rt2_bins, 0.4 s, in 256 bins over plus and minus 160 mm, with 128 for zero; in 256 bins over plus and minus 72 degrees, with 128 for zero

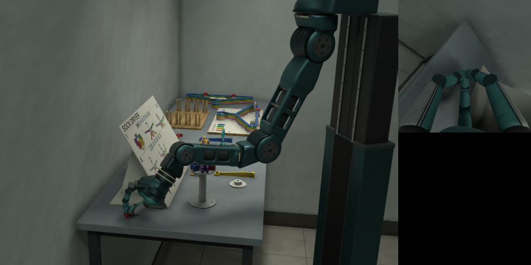R 644 -19 869, 58 -47 -66, -29 -88 37, 0, tips 0 -6 153, 7 4 153, -6 4 153. Base. Camera 808 1289 1528, -27 -91 -30, -96 28 1

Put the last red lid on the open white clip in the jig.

0 100 141 128 128 128 128 255 128 128 128 128 128 128 128 128 128 128 128 128
